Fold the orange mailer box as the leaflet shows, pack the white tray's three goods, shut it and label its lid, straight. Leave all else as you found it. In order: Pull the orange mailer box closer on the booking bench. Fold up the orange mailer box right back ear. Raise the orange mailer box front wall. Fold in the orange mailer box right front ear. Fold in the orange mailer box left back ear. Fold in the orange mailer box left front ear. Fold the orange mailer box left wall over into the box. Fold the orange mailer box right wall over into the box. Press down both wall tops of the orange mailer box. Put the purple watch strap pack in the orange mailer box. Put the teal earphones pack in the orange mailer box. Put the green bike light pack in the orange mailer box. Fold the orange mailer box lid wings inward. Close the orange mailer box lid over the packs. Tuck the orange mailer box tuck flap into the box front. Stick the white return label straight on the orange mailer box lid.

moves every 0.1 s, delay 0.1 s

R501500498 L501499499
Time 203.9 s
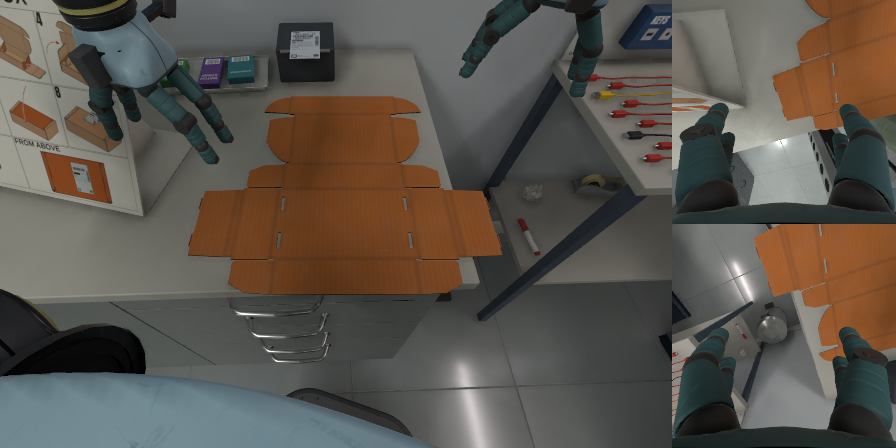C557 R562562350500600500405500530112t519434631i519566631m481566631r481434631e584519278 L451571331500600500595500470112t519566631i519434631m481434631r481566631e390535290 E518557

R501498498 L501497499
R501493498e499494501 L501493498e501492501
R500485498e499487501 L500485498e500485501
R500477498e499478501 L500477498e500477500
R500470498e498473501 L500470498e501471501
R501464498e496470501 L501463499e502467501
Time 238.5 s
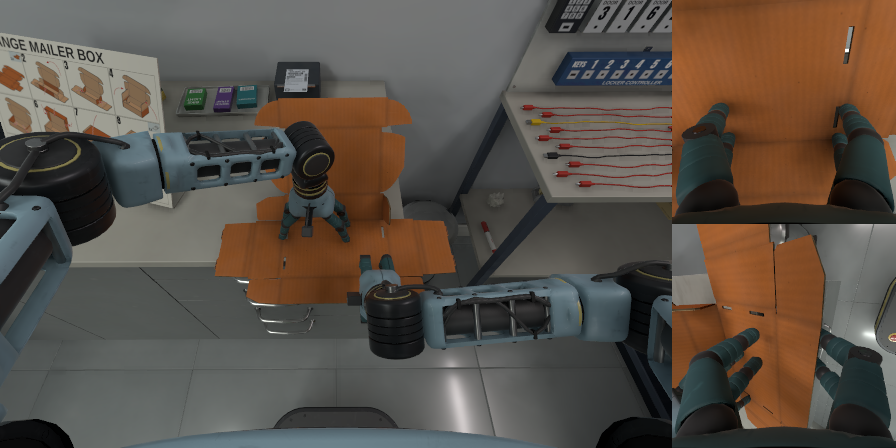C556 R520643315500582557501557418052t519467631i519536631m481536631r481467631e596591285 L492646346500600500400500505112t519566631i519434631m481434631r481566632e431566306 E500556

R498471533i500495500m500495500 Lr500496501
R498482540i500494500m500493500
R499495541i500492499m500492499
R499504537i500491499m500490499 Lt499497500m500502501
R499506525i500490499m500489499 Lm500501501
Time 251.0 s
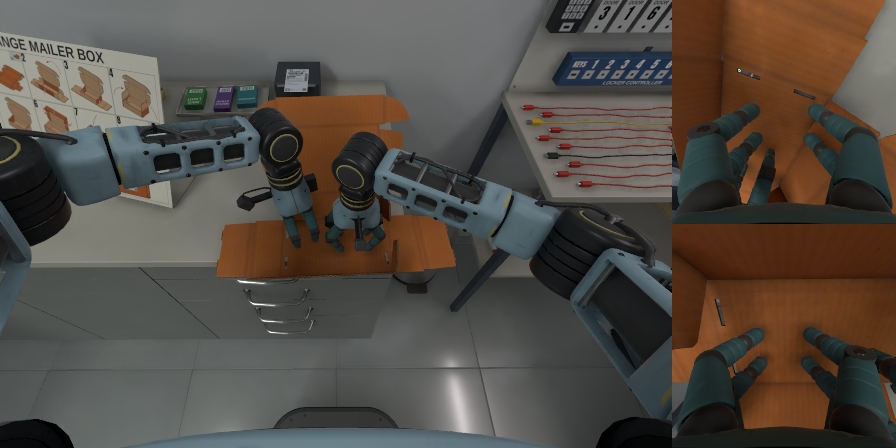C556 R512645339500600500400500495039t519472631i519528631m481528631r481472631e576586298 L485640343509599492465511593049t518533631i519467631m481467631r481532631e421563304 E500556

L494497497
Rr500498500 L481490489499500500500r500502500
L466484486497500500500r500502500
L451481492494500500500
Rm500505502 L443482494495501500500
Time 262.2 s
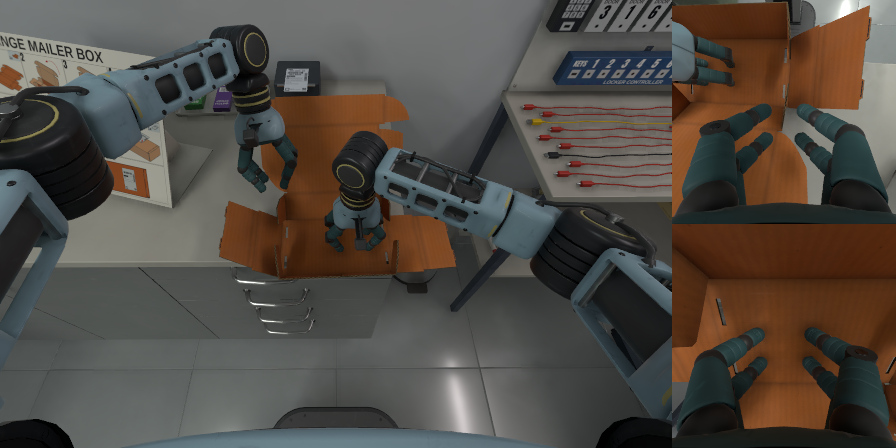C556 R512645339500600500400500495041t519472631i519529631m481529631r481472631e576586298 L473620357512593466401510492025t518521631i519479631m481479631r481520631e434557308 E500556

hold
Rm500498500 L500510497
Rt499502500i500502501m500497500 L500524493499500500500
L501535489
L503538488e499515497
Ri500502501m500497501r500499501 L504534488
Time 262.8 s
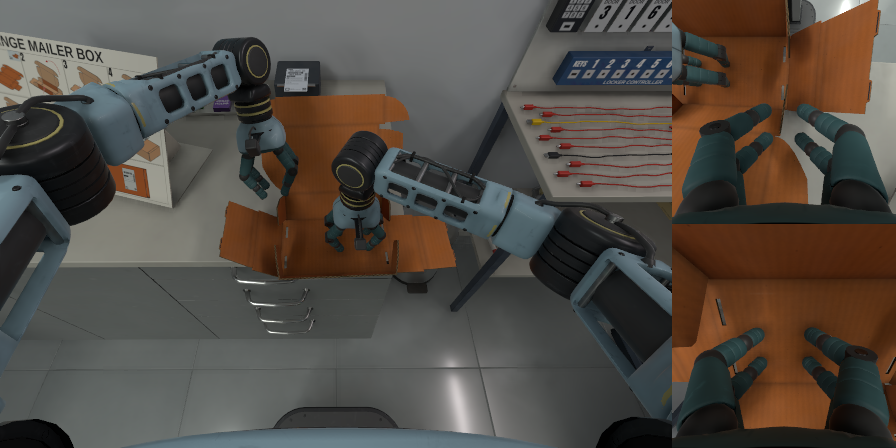C556 R512645339500600500400500495040t519472631i519529631m481529631r481472631e576586298 L473625356512593465401510491025t518521631i519479631m481479631r481520631e434560307 E500556

L504529489
Ri500502501m500497501 L503521492
L502513495
Ri500502501m500497500
Rt500502500 Lt500498500m500501500r500499500
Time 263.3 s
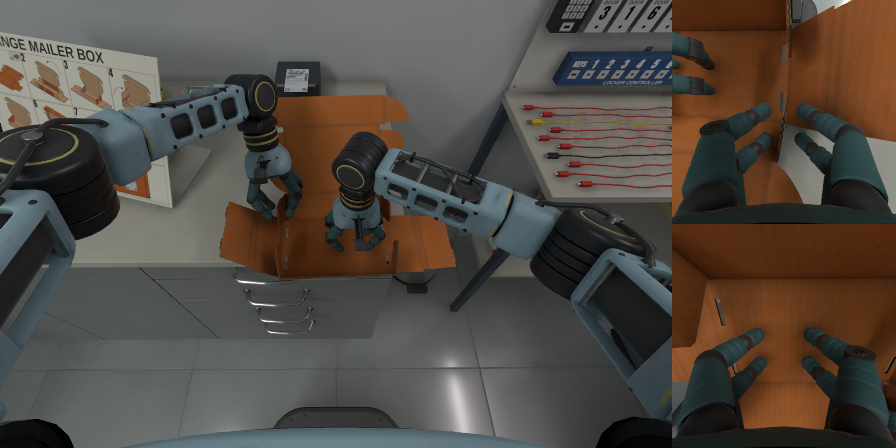C556 R512645339500600500400500495040t518472631i519528631m481528631r481472631e576586298 L474636352512593465401510491025t518521631i519479631m481479631r481520631e433564306 E500556

Lt500494500i500504500m500505500r500495500
Rm500497500
Lt500494500i500504500m500505500r500495500
Lt500494500i500504500m500505500r500495500
Lt500494500i500504500m500505500r500495500
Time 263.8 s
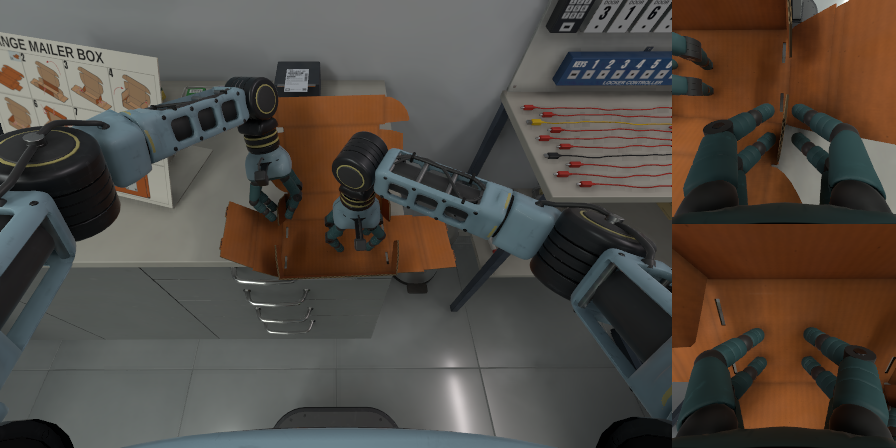C556 R512645339500600500400500495040t518472631i519528631m481528631r481472631e576586298 L474637352512593465401510491016t518515631i519483631m481484631r481516631e433564306 E500556

Lt500494500i500504500m500505500r500495500
Rt501502500i500502501 Lt500494500i500504500m500505500r500495500
Lt500495500i500504501m500501500r500495500
Rm500496500 Lt500500499i500504500m500500499r500495500
Li500505500m500500499r500495500
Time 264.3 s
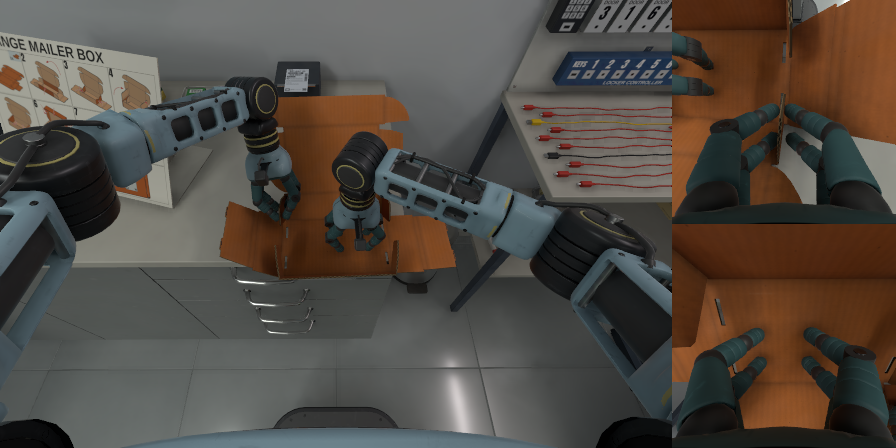C556 R512645339500600500400500495040t519472631i519528631m481528631r481472631e576586298 L474637352512593465401510491002t518507632i519488631m481488632r481509631e433564306 E500556

Lt500497499i500502499m500503499r500499499
Lt500486494i500515493m500518492r500485492
Rt500501500 Lt500477488i500527484m500531483r500474482
Rr500501500 Lt500474483i500534475m500537474r500469475
Lt500476484i500535475m500536475r500470477
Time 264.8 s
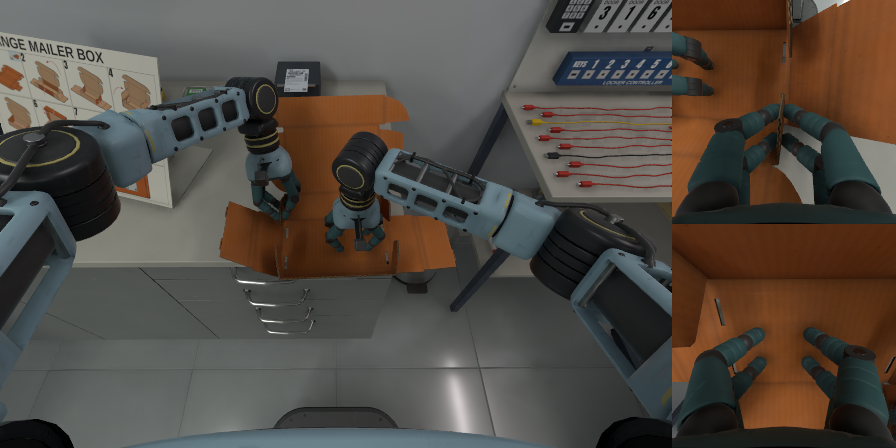C556 R511645339500600500400500495039t519472631i519528631m481528631r481471631e576586298 L474637352512593465401510492000t518504631i519491631m481489631r481503629e433565306 E500556

Lt500477485r500471478
hold
hold
L499500497508500501500
Rt499500501 L500501493515500501500
L500503489521500501500
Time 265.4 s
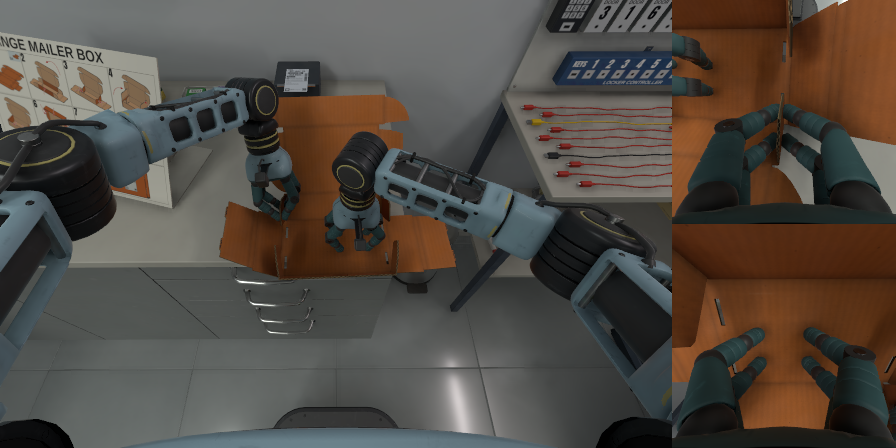C556 R511645339499600500400499495039t519473631i519528631m481528631r481472631e576586298 L474637351512594468401510492000t518504630i519491631m481490631r481502629e432564306 E500556

L500504487523500501500
Rm500496499 L500505487524500501500e460485487
L501507487524500500500
L501508487524500500500
Rm500501500 L501509488524500500500
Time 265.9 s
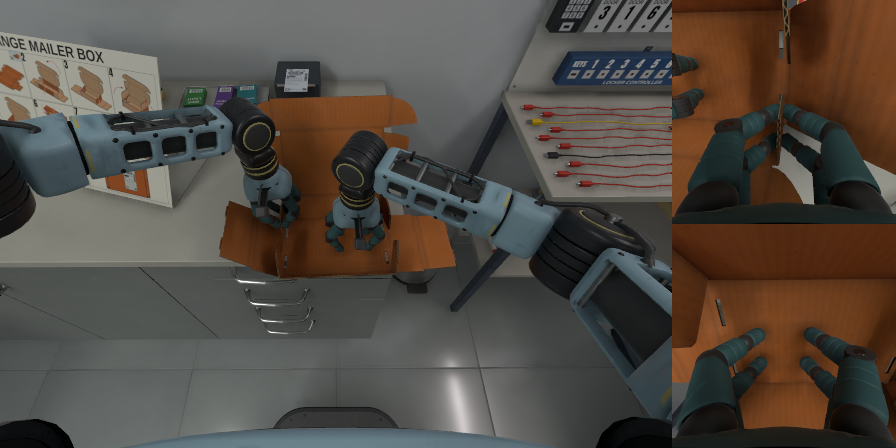C556 R512645339500600500400500495040t518473631i519529631m481525631r481472631e575586298 L475638348510600499401510495000t518504630i519491631m481490631r481502629e416559303 E500556

Rt500499500 L501511488523500501500
Ri500501500m500503500 L502511489522500500500
L502510492516500500500
Rt500498501i500500501
Rt500498501i500500501m500502501r500500501
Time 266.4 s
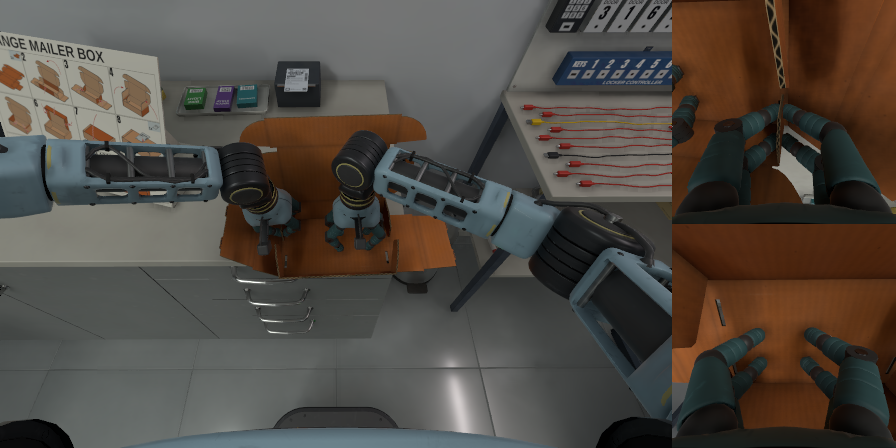C556 R512645340500600500400500495040t518473631i519529631m481527630r481472631e575586299 L475640345509595528401510498000t518504630i519491631m481490630r481502629e408557299 E500556

Li500535474
hold
L501504499
R502505499t500505500i500496500m500496500r500505500
R502486499
R502464499t500505500i500495500r500505500e507485506
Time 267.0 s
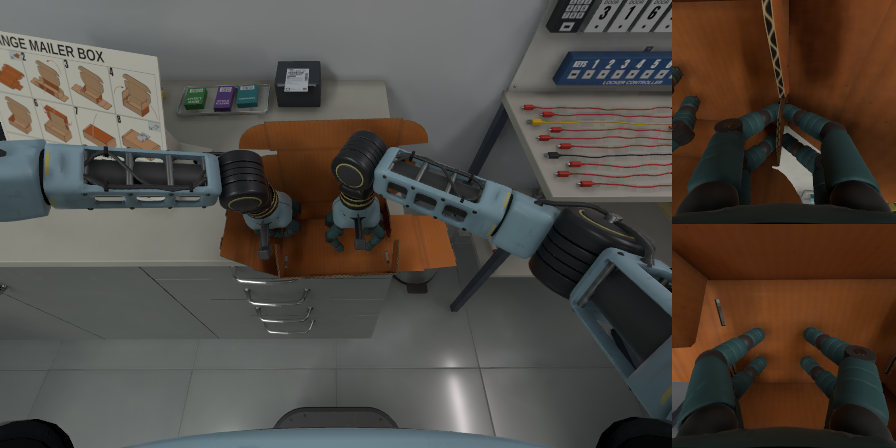C556 R512645339500600500400500495039t518473631i519528631m481527631r481472631e576586298 L475640345509595530401510498000t518504630i519491631m481490630r481502629e407557298 E500556

R504444500t500503500i500495500m500496500r500504500
R509437500t500510497i500486496m500486496r500515496
R526448501496500500500t500501500i500499500m500499500r500502500
R543464503492500500500i500501500
R550486503491500500500
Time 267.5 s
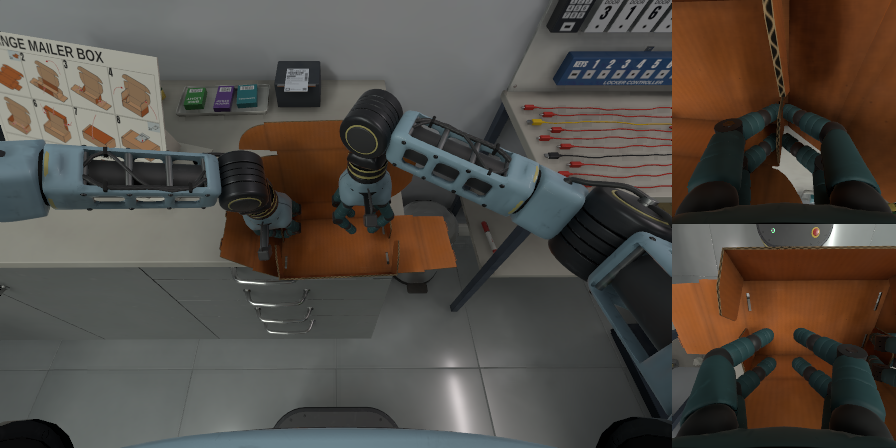C556 R516626339500600499400500495021t518481630i519519630m481518630r481482630e580580300 L475640344509595530401510498000t518504630i519491631m481490630r481502629e407557297 E500556

R546505502492500500500i500502501
R532524499
R518535497497500499500
R508539496
R503535496
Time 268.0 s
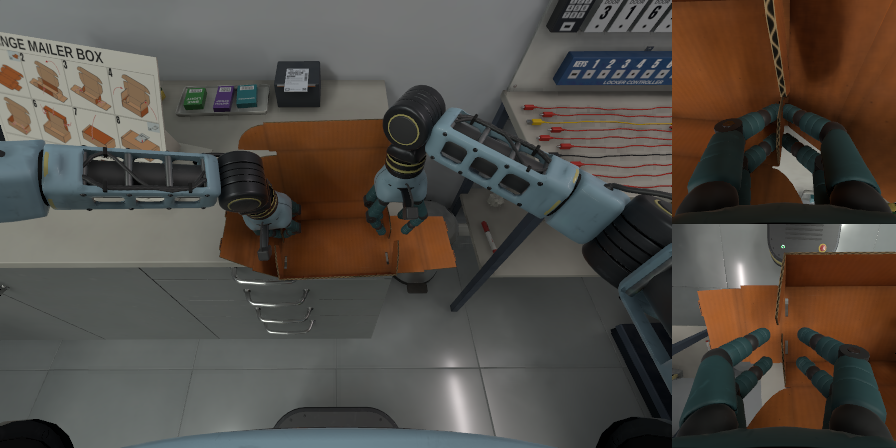C556 R529631339500599490400500495027t518478631i519522631m481522631r481479631e588580297 L475640344509595530401510498000t518504630i519491631m481490630r481503629e407557297 E500556

R501524496
Lt500478486i500535473r500471479
hold
Rt500505500i500495500m500496500r500505500
hold
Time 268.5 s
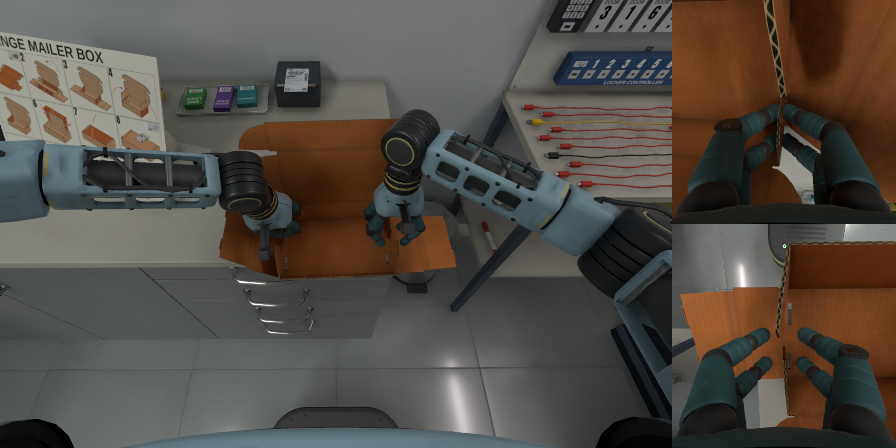C556 R530639338501599490400500495027t518478631i519522631m481522631r481479631e588583295 L475640344509595530401510498000t518504630i519491630m481490630r481503629e407557297 E500556

Rt500505500i500495500m500496500r500505500
Rt500505500i500495500m500496500r500505500
Rt500505500i500495500m500496500r500505500
Rt500505500i500495500m500496500r500505500
Rt500506500i500495500m500496500r500505500
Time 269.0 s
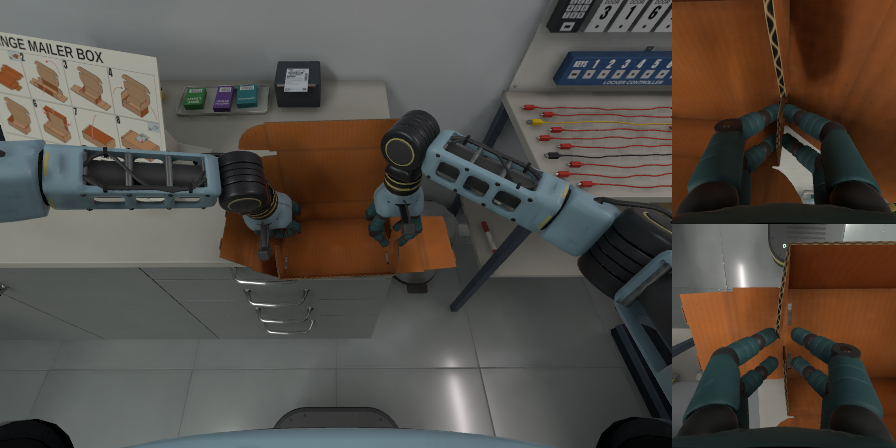C556 R530639338501599490400500495011t518487631i519514631m481516631r481486631e588583295 L475640344509595530401510498000t518504630i519491630m481490630r481503629e407557297 E500556

Rt500506500i500495500m500496500r500505500
Rt500506500i500495500m500496500r500505500
Rt500505500i500495500m500496500r500505500
Rt500501500i500499500m500496501r500505500
Ri500500499m500496500
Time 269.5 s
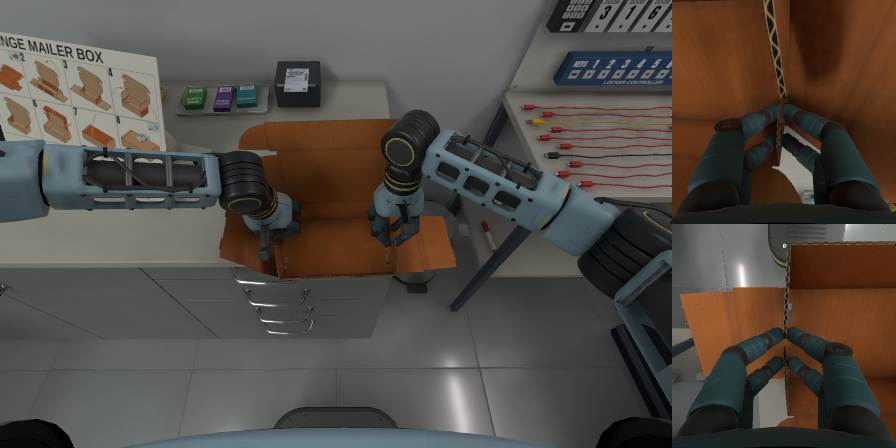C556 R530639338501599490400500495000t518493632i519509632m481511631r481493631e588583295 L475640344509595530401510498000t518504630i519491630m481490630r481503629e407557297 E500556

Rt500507497i500491496m500494497r500507497
Rt500517492i500477488m500480489r500521488
Rt500524485i500465477m500469478r500532476
Rt500525483i500463473m500466475r500535473 Li500536472
Rr500534474
Rt500524484i500463473m500467476
hold
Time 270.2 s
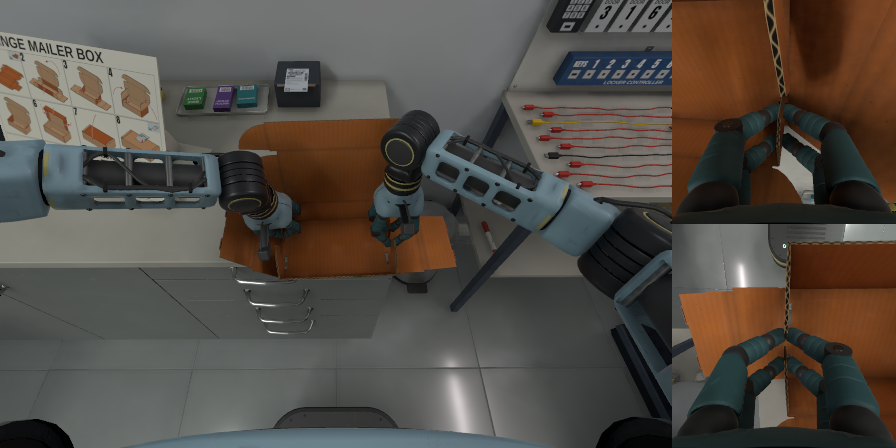C556 R530639338501599490400500495000t518496630i519508631m481508630r481496631e588583295 L475640344509595530401510498000t518504630i519492630m481490630r481503629e407557297 E500556

hold
R501499499
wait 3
R500501499507500500500
R500503499514500501500
R499504498520500501500
R499505498523500501500
R498506498524500501500
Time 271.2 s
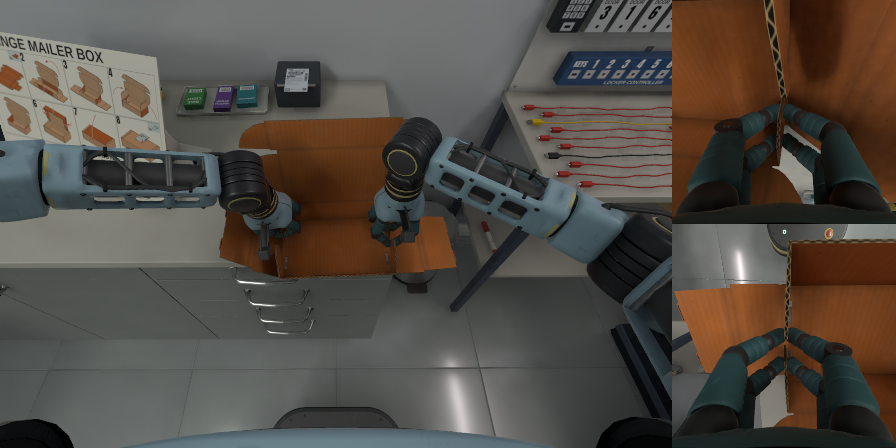C556 R530639338500600500400500495000t518496630i519508631m481508630r481495631e591584293 L475640344509595530401510498000t518504630i519492630m481490630r481503629e407557297 E500556

R498507498524499501500
R498507497524499502500t501523486i500464474
R498507497524500502500
R498507497524500502500e514505485
R498508497524500501500
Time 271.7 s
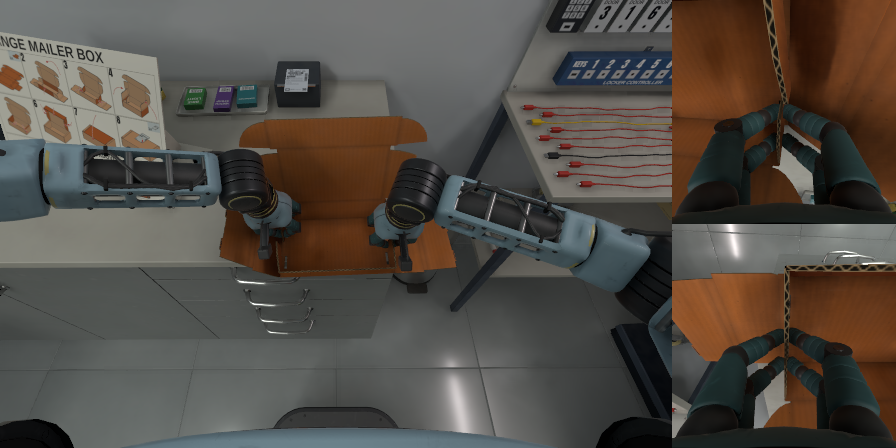C556 R529640339499595531400500495000t518496630i519508631m481508630r481496631e598586287 L475640344509595530401510498000t518504630i519492630m481490630r481503629e407557298 E500556

R499507497524499501500
R498507497523499501500
R498505497517499501500
hold
R499503498505500501500
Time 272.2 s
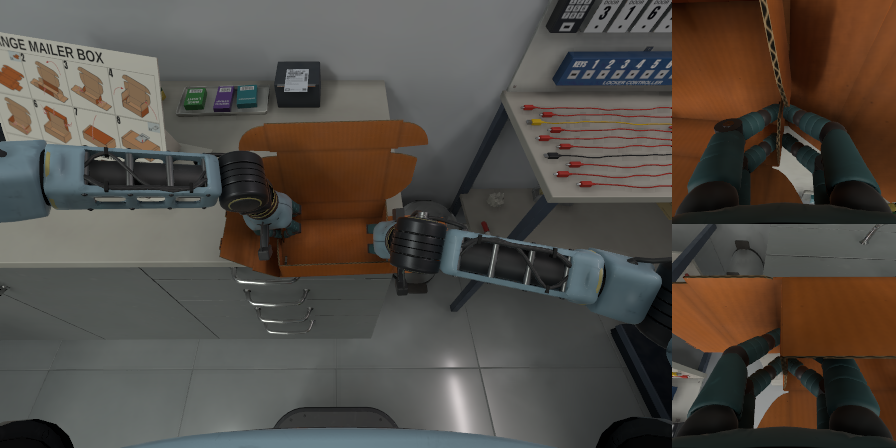C556 R529642339497582558400500495000t518496631i519508631m481508630r481495631e602588282 L475641344509595530401510498000t518504630i519492630m481490630r481503629e407557298 E500556

Lt501478487i500536471
hold
hold
L500500500500500500500
hold
hold
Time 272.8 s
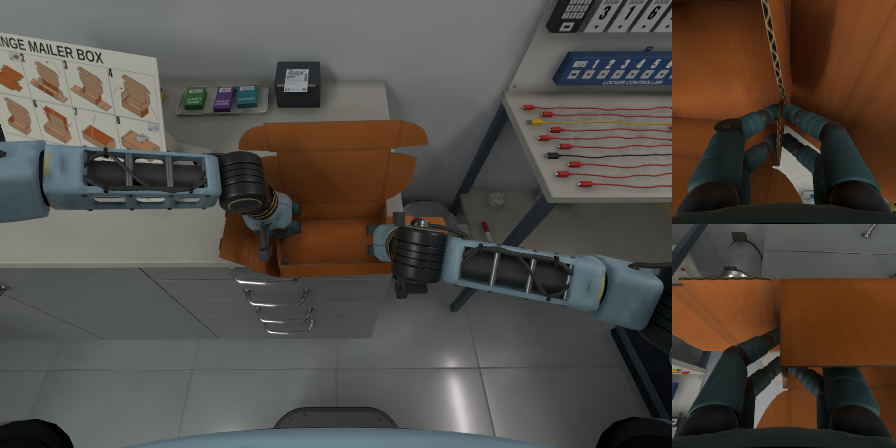C556 R528642338497580560400500495000t518496631i519508631m481508630r481495631e602589281 L475640344509595531401510498000t519504630i519492630m481490630r481503629e407557297 E500556

hold
L500500499500500500500
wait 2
R499503499
Rt500523486i500465474 Lt500479488i500535473m500533478r500473481
Lt500490495i500518490m500517492r500486492
Rm500467475r500534473 Lt500501500i500499500m500499500r500501500
Lt500503500i500497500m500497500r500503500
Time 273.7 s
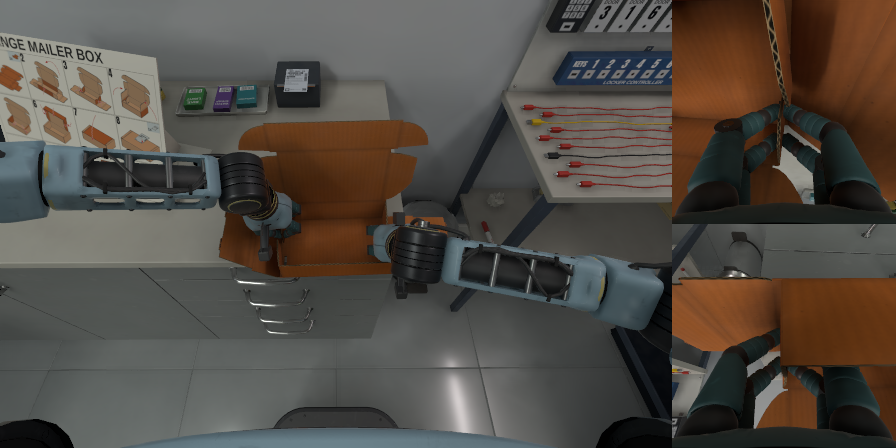C556 R528642338497580560400500495000t518496631i519508630m481508630r481495631e602589281 L475640344509595531401510498000t519505631i519491630m481490631r481503629e407557297 E500556

Lt500505500i500496500m500495500r500504500
Lt500509500i500494500m500493500r500508501
Li500494500r500509501
Li500498500m500499500r500507501
Lm500502500r500504501
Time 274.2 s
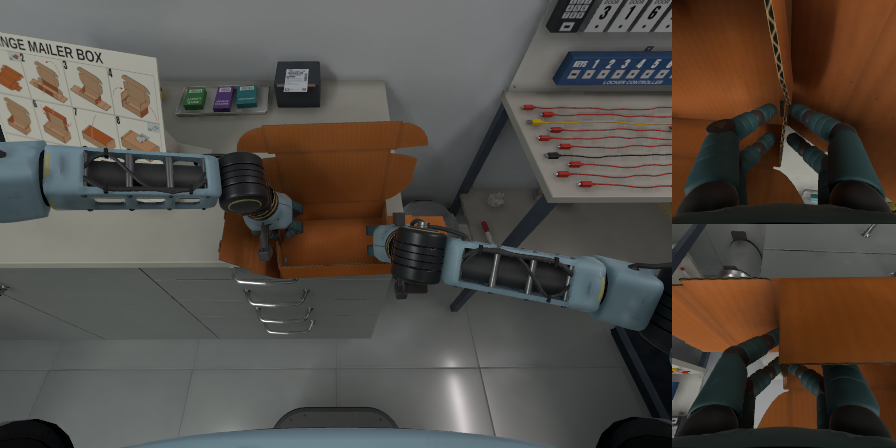C556 R528642338497580560400500495000t518496631i519508630m481508630r481495631e602589281 L475641344509595531401510498014t519514631i519484631m481483631r481512630e407557297 E500556

hold
hold
L499488497499501500500
L498470494t500502500i500498500m500498500r500502500
L494454489495501499500t500514500i500486500m500486500r500514500
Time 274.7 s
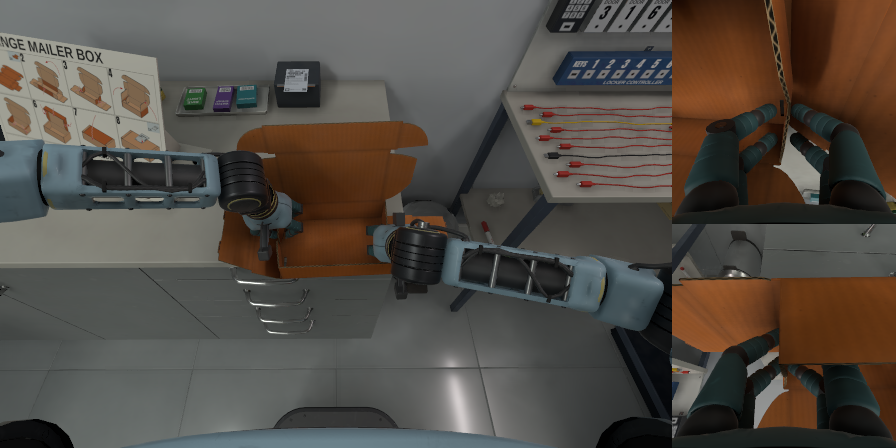C556 R528642338497580560400500495000t518496631i519508630m481508630r481495631e602589281 L475639344509595530401510498014t519515631i519485631m481485631r481515631e407557297 E500556

L488445484491501498500t500515500i500485500m500485500r500516500
L480446481486501496500r500513500
L473451480483501494500t500505500i500494500
L463463482484502489500
L453477486487502484500
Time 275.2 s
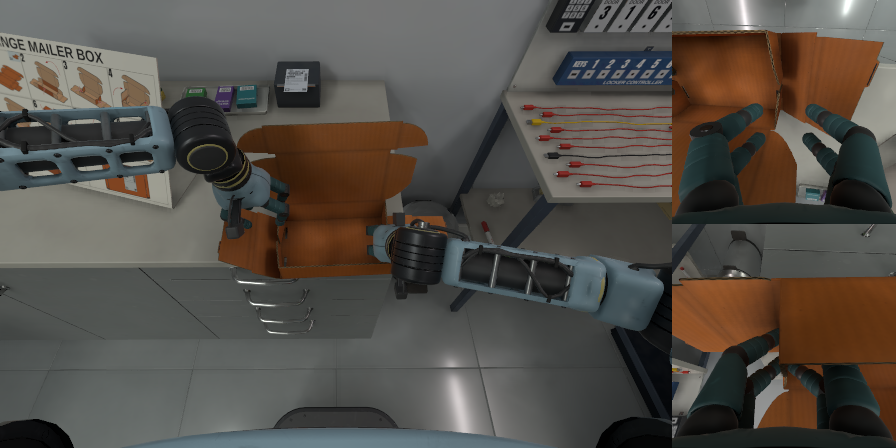C556 R528642338497580560400500495000t518496631i519508630m481508630r481495631e602589281 L469620338514598517401514498044t519530631i519470631m481470631r481530631e398549291 E500556

L444489489490502480500e458507447
L439496491493502478500e461509444
L440502492494501477500e469509449
L445509493495501478500
R500503500 L458523495496501481500
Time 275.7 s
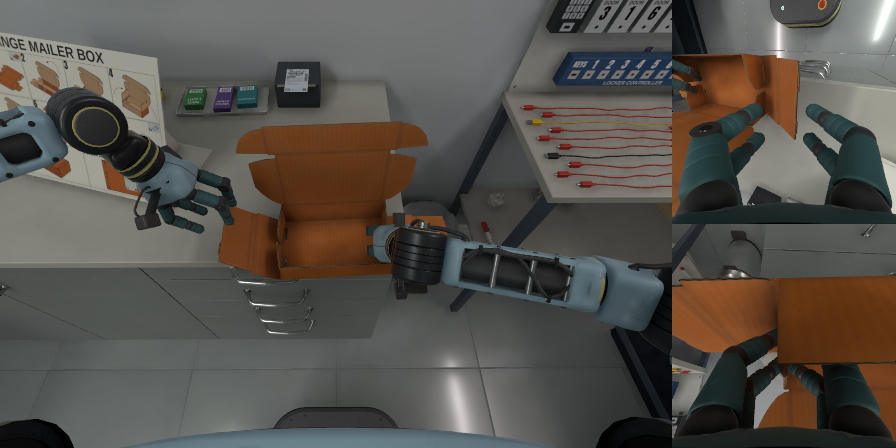C556 R528642338497580560400500495000t518496631i519508630m481508630r481495631e602589281 L448616333540592504408540497044t519530631i519470631m481470631r481531631e383551272 E500556

L474540497498501485500
Ri500465475m500466474r500534472 L488555498500500489500
L497563498501500491500
L500554498501500494500
L501536499501500496500
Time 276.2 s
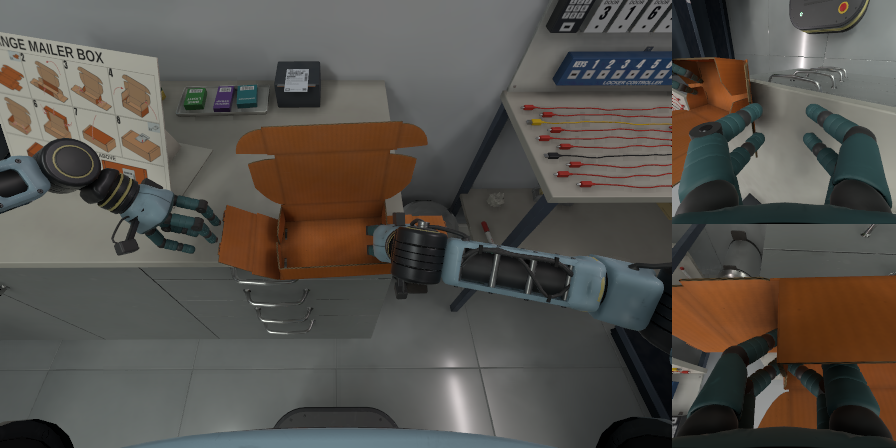C556 R528642338497580560400500495000t518496631i519508630m481508630r481496630e602589281 L440633333557582502418557497044t519530631i519470631m481470631r481531631e381557266 E500556

hold
hold
hold
hold
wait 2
L501499499
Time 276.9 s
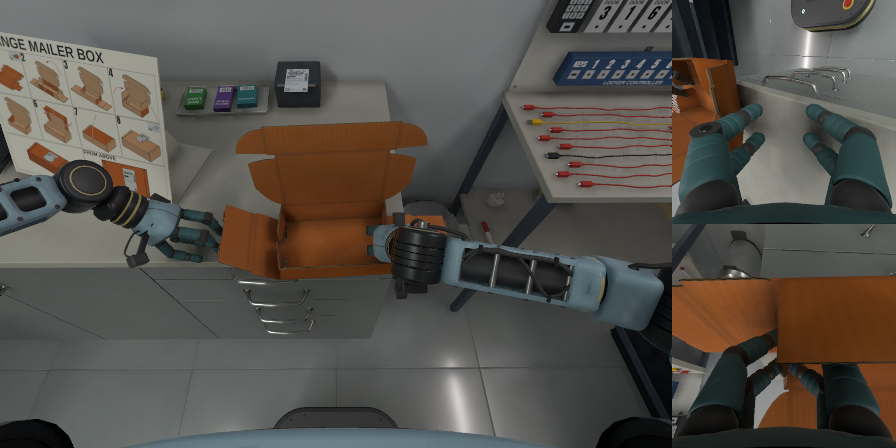C556 R528642338497580560400500495000t518496631i519508630m481508630r481496630e602589281 L440640332559581502419559497044t519530631i519470631m481470631r481531631e382560268 E500556

hold
L501498499
hold
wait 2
L502499499
L511491496500498500500
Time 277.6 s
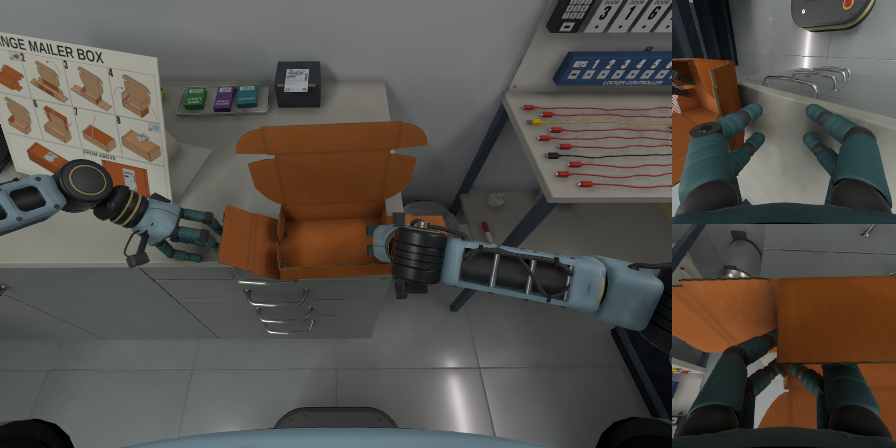C556 R528642338497580560400500495000t518496631i519508630m481508630r481496630e602589281 L441639332559581502419559497044t519530631i519470631m481470631r481531631e382560268 E500556

L522482493500497500500
L532473494e499489501
L539469497
L544470500
L548475502500500501500t500502500i500498500m500498500r500501500
